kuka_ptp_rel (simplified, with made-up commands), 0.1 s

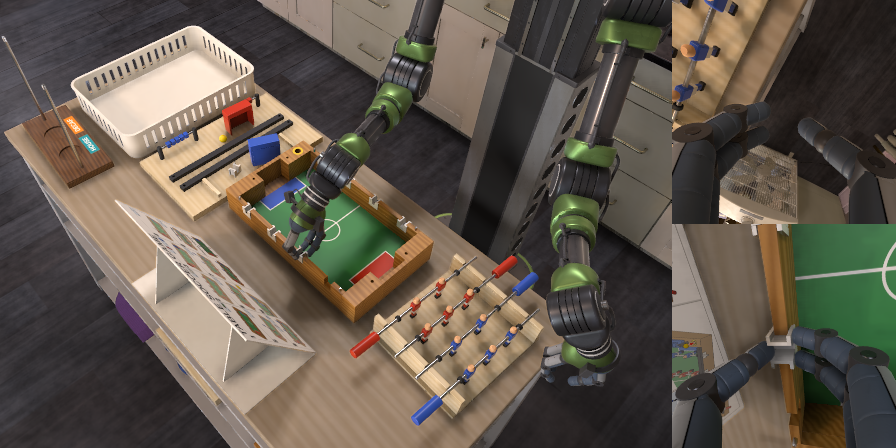R joints -17 19 76 -19 -46 -155, 678 -74 949, 21 1 -98, -98 2 -21, 14, tips 0 -17 145, 12 15 146, -12 15 147. L joints 28 28 78 -36 -103 -104, 537 524 1021, -1 -10 -99, -41 91 -9, 23, tips 0 21 145, 12 -20 147, -12 -20 147. Torso joints 763. Base. Camera 1171 553 2056, -43 -45 -78, -73 68 1

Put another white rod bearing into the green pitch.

R: PTP_REL {A1 0.01, A2 0.06, A3 -0.52, A4 -0.15, A5 0.45, A6 0.21}
R: GRIP(0.3)
L: GRIP(23.7)
